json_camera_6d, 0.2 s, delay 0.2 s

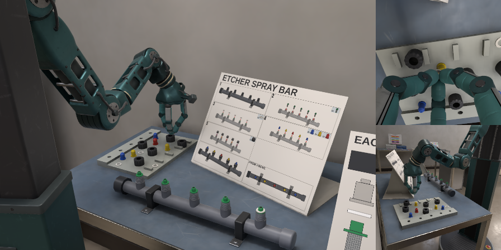R -51 12 1241, 2 93 36, -94 14 -30, 3, tips 0 -9 153, 9 5 153, -9 5 153. Base. Camera 556, -6 -93 -37
{"arm": {"position": [-0.051, 0.012, 1.241], "rotation": [0.329, 0.331, -0.884, -0.944, 0.136, -0.301], "gripper": 0.003, "thumb": [0.000, -0.009, 0.153], "index": [0.009, 0.005, 0.153], "middle": [-0.009, 0.005, 0.153]}, "base": [0.000, 0.000, 0.000]}

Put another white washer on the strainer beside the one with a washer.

{"arm": {"position": [-0.014, 0.041, 1.121], "rotation": [0.092, 0.355, -0.930, -0.995, 0.056, -0.077], "gripper": 0.000, "thumb": [0.000, -0.003, 0.150], "index": [0.001, 0.001, 0.149], "middle": [-0.002, 0.001, 0.149]}, "base": [0.000, 0.000, 0.000]}
